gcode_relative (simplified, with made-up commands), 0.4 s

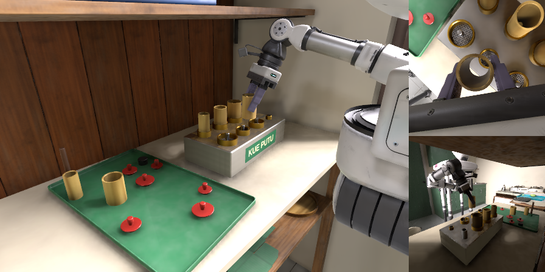R 693 -208 190, 17 39 -90, 92 -40 0, 43. Base. Camera 154 345 420, 75 -53 -40, -59 -81 -3

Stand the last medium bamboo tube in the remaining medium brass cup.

G91 G1 X30.0 Y-74.0 Z-5.9 A0.0 B0.3 C-9.4 S33.4
